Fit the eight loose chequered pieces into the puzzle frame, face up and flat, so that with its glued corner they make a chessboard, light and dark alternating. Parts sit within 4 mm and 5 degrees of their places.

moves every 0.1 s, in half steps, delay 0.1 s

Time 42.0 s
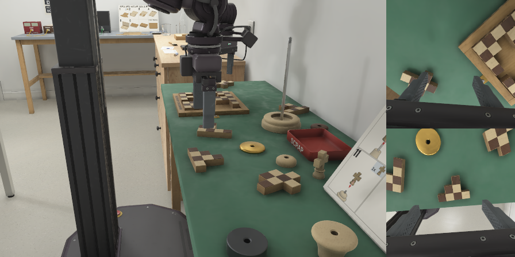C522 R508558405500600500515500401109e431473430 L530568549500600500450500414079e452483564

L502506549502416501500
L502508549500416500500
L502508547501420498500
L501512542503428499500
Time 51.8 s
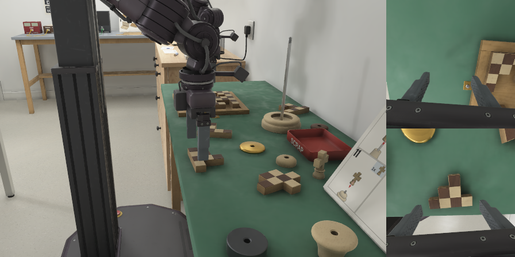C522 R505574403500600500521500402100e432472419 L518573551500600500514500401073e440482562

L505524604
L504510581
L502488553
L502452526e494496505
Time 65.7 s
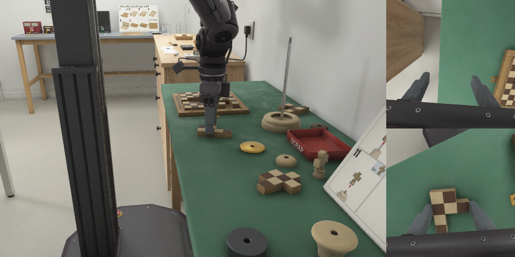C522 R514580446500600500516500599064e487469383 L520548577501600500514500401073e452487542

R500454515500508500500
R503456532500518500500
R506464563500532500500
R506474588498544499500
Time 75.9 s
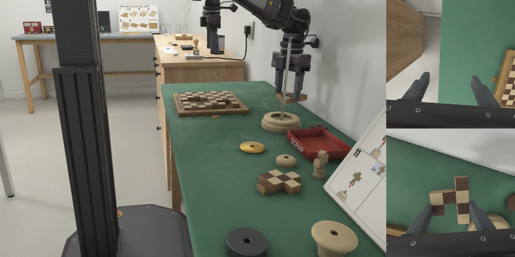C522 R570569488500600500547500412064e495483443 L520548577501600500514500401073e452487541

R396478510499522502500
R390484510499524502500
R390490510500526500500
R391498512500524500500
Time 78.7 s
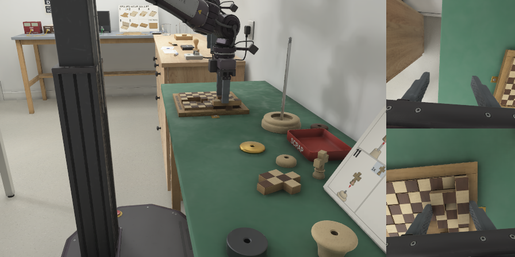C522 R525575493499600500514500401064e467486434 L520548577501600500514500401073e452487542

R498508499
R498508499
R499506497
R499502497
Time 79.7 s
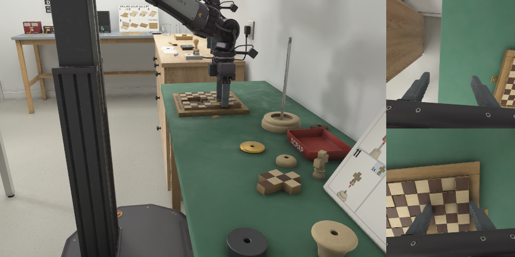C522 R525578493499600500514500401064e467486435 L520548577501600500514500401073e452487542

hold
hold
hold
hold
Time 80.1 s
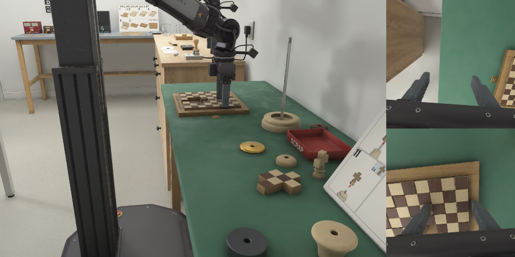C522 R525578493499600500513500401073e467486435 L520548577501600500514500401073e452487542

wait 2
R499478497
R500458494501498498500
R503458476
R507468450500496500506
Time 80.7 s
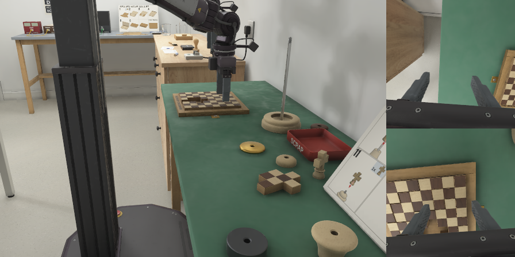C522 R526571491500600500514500401073e466486431 L520548577501600500514500401073e452487542

R512478420500492500500
R516488394500490500500
R520492383500490500500
R520492381500488500500
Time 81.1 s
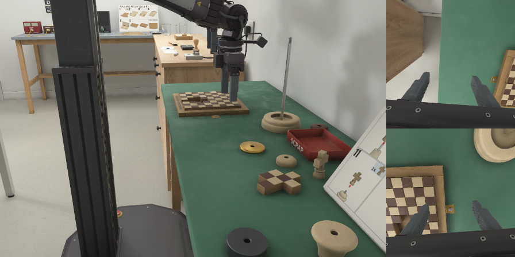C522 R529567470500600500521500402079e458484423 L520548577501600500514500401073e452487542

R520494381500488500500
R518496380500490500500
R518498380498490499500
R521500379498488499500
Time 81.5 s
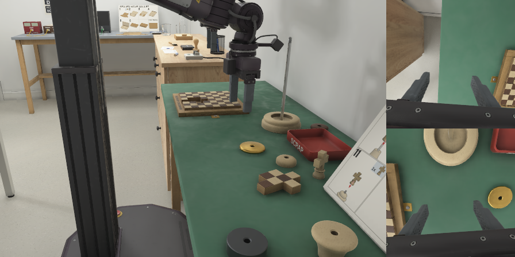C522 R534566444500600500530500404079e451482423 L520548577501600500514500401073e452487542

R521502379500488500500
R520504381500490500500
R520506381498490499500
R520508381498490499500
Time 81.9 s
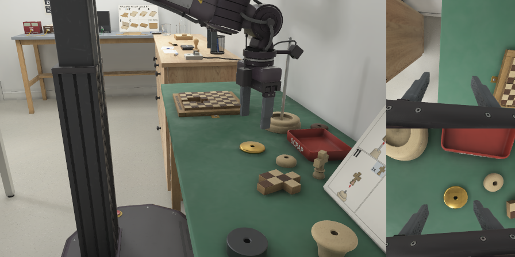C522 R538567420500600501537501407079e453483427 L520548577501600500514500401073e452487542

R519508378500488500500
R518510380500488500500
R518510388501490498500
R517512398498492499500
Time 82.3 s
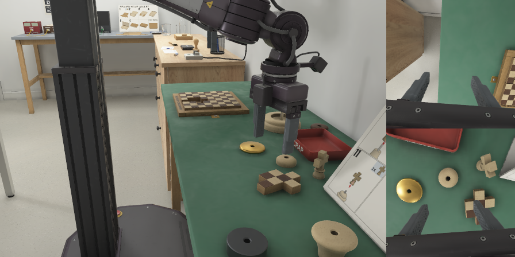C522 R543570391500600501546501411079e466486422 L520548577501600500514500401073e452487542

R511520430498494499500
R504524461
R500516485
hold
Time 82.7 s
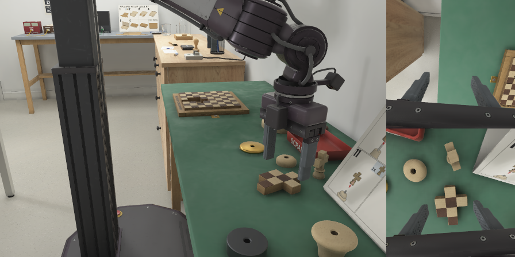C522 R545575380500600501548501413079e472485415 L520548576501600500514500401073e452487542

hold
hold
hold
hold
R497498501500498500500
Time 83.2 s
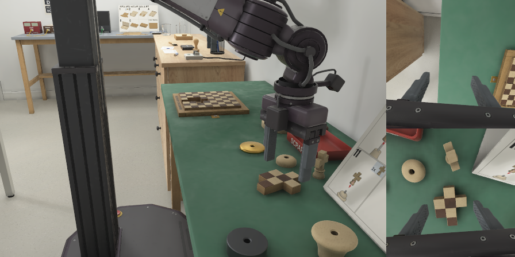C522 R545575380500600500548500412079e472485415 L520548577501600500514500401073e452487542

R497498503
hold
hold
hold
R500510500500502500500
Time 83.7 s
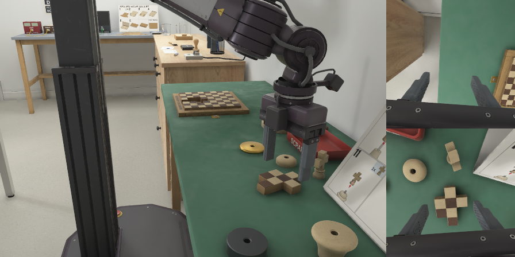C522 R545575381500600500549500413079e471485415 L520548577501600500514500401073e452487542

R500520500
R498522499
R498520499
R498512499
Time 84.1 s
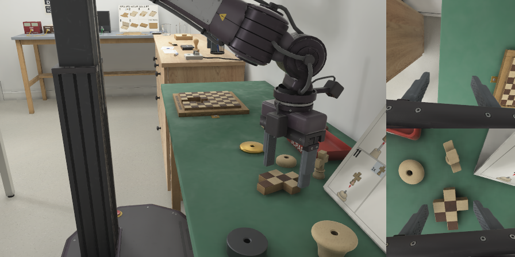C522 R545579381500600500548500412079e473485414 L520548577501600500514500401073e452487542

hold
hold
R497498501500500500473
hold
hold
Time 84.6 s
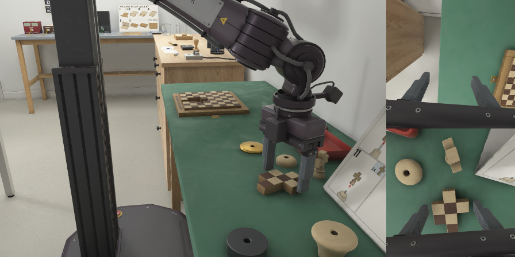C522 R545580381500600500548500412073e473485413 L520548577501600500514500401073e452487542

hold
hold
hold
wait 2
R500480500
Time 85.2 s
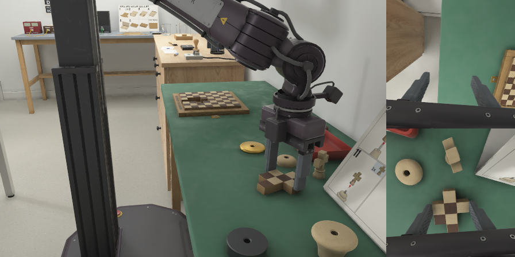C522 R545580381500600500548500412064e473485413 L520548577501600500514500401073e452487542

R499460504
R490454518498502499500
R484458539500504500500
R477468566500506500500
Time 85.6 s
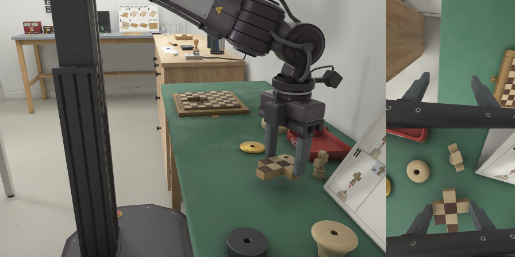C522 R544572383500600500548500412064e470486416 L520548576501600500514500401073e452487542

R471478592500508500500
R465484606500508500500
R464486610500510500500
R464488610500510500500
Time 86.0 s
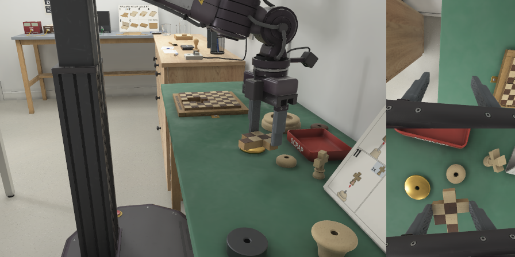C522 R537567407500600499541499409064e454484426 L520548577501600500514500401073e452487542

R464490610502508501500
R464492610502508501500
R464492610500510500500
R464494608500510500500
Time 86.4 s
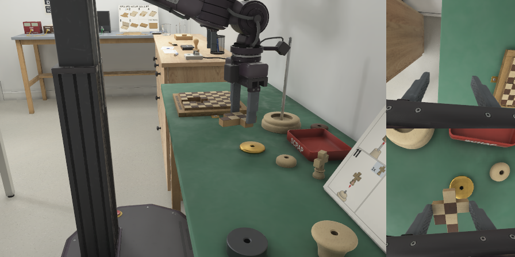C522 R529565432500600499534499406064e445480423 L520548577501600500514500401073e452487542

R464496608502510501500
R464496610503508499500
R464496610501508498500
R464498610500510500500
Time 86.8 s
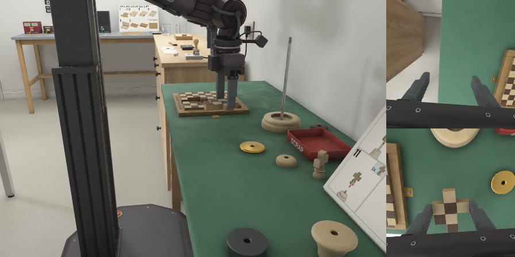C522 R522564456501600500527499404064e446480415 L520548577501600500514500401073e452487542

R464502610501510503500
R463502612502508501500
R463502612500508500500
R464502610500508500500
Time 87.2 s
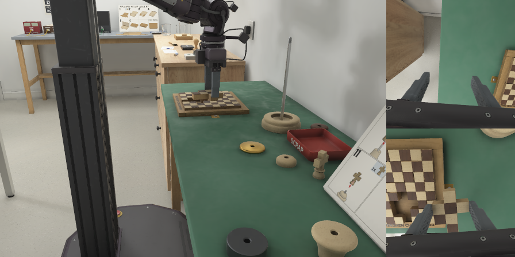C522 R514565481500600499520499402064e457484417 L520548577501600500514500401073e452487542

R465504604502508501500
R471510585502508501500
R478518562
R485528533502502501500
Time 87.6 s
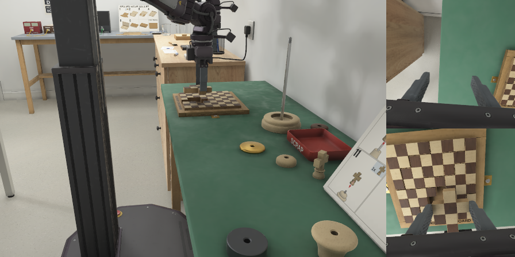C522 R508568500500600499515499401064e464486428 L520548577501600500514500401073e452487542

R492534512
R496522501
R499506497
hold
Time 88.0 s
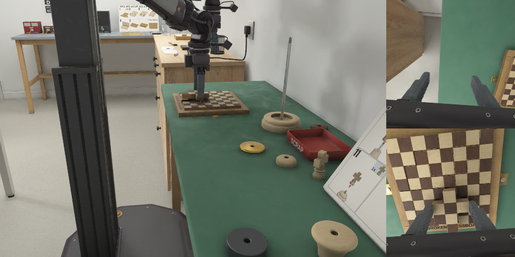C522 R507573502500600500514500401064e463486431 L520548577501600500514500401073e452487542

hold
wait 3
R499498496
hold
hold
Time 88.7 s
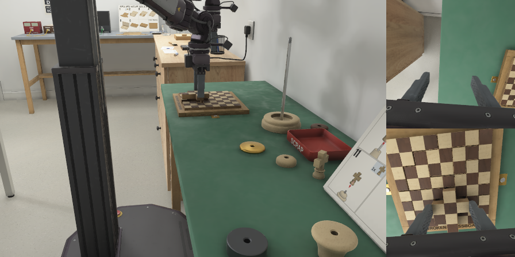C522 R507573501500600500514500401064e463486431 L520548577501600500514500401073e452487542

hold
R501500498
R500504500
R498506499
R499506497
R499508497
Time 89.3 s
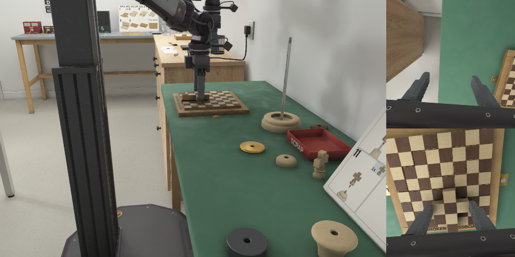C522 R507574502500600500514500401064e463486432 L520548577501600500514500401073e452487542

R498508499
R498508499
R499508497
R501508498501500498500
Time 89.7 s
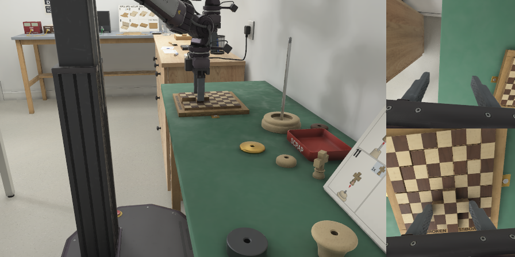C522 R507576502500600500514500401064e463486432 L520548577501600500514500401073e452487542

R499508497
hold
R498502499
hold
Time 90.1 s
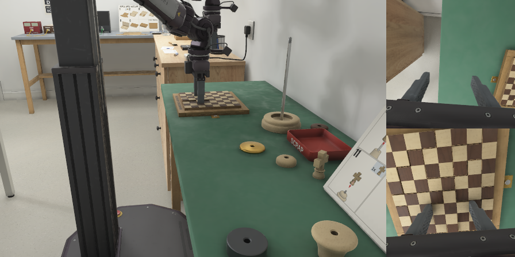C522 R507578501500600500514500401064e463486433 L520548577501600500514500401073e452487542

hold
R499498497
R499498497500500500510
R499500497500500500509
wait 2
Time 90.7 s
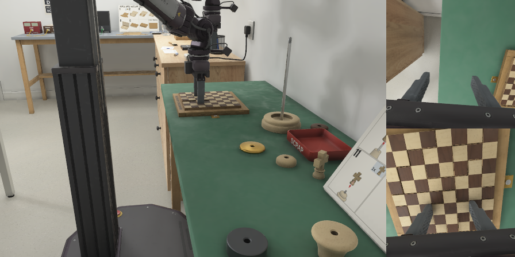C522 R507578502500600500514500401064e463486433 L520548577501600500514500401073e452487542

hold
hold
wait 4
R499478497
R499454496
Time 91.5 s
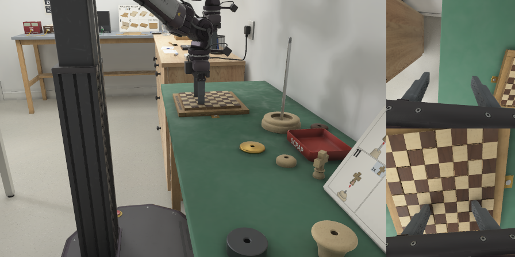C522 R507577502500600500514500401073e463486432 L520548577501600500514500401073e452487542

R497442482
R495440463
R493448429
R489462400500500500518
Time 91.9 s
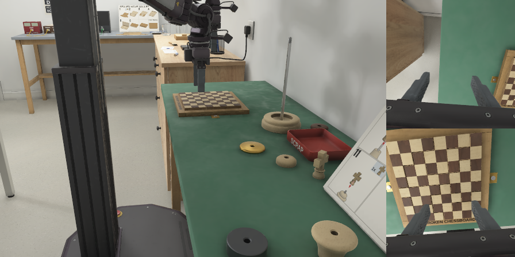C522 R507564496500600500514500401073e461485421 L520548577501600500514500401073e452487542

R489474386
R488482390500500500537
R492476418
R495466448498500499500
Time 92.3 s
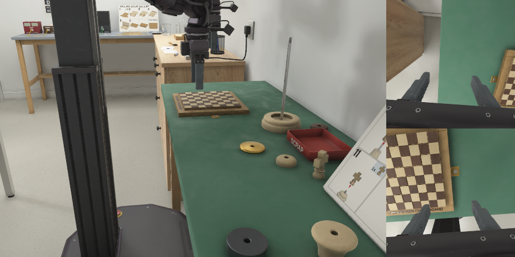C522 R505559473500600501515501401083e448478406 L520548577501600500514500401073e452487542

R498458474
R499456489
R499472497
hold
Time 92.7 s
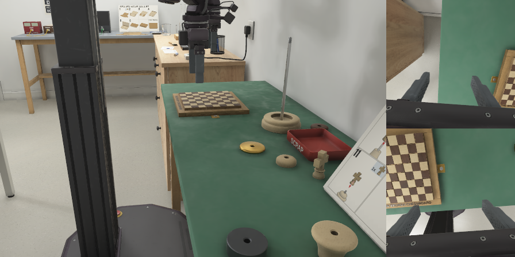C522 R504550468501600500515500401109e450476401 L520548577501600500514500401073e452487542

hold
hold
hold
hold
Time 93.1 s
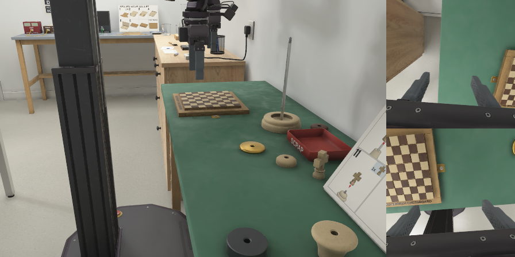C522 R504550468501600500515500401109e450476400 L520548577501600500514500401073e452487542

hold
hold
hold
hold
